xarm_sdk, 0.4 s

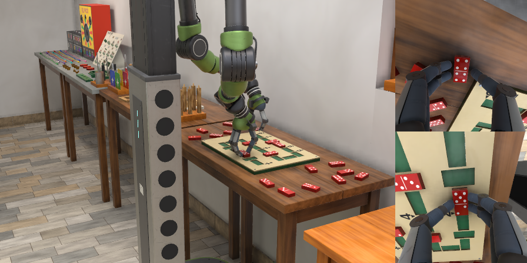R 213 -31 833, 0 0 -100, -99 -11 0, 22, tips 0 -20 145, 12 20 146, -12 19 147. L 423 271 818, 0 0 -100, 34 -94 0, 35, tips 0 27 145, 12 -26 147, -12 -26 147. Base. Camera -584 -1649 1452, 34 90 -29, 93 -36 -2
right.set_servo_cartesian([213.3, -31.0, 832.7, 179.7, 0.0, -83.8])
right.set_gripper_position(152)
right.move_thumb(0.0, -20.4, 145.1)
right.move_index(11.5, 19.5, 146.3)
right.move_middle(-11.5, 18.8, 146.7)
left.set_servo_cartesian([423.4, 270.6, 818.2, -180.0, -0.2, 20.1])
left.set_gripper_position(239)
left.move_thumb(0.0, 26.8, 145.4)
left.move_index(11.5, -25.8, 146.8)
left.move_middle(-11.5, -25.6, 146.8)
base.move(0.0, 0.0, 0.0)

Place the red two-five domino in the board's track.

right.set_servo_cartesian([213.4, -31.4, 837.0, 179.7, -0.1, -83.8])
right.set_gripper_position(182)
right.move_thumb(0.0, -23.4, 145.3)
right.move_index(11.5, 22.5, 146.6)
right.move_middle(-11.5, 22.1, 146.8)
left.set_servo_cartesian([425.5, 271.1, 818.7, -180.0, -0.2, 20.1])
left.set_gripper_position(66)
left.move_thumb(0.0, 18.5, 145.4)
left.move_index(11.5, -16.8, 146.8)
left.move_middle(-11.5, -17.1, 146.8)
base.move(-0.1, 0.0, 0.0)
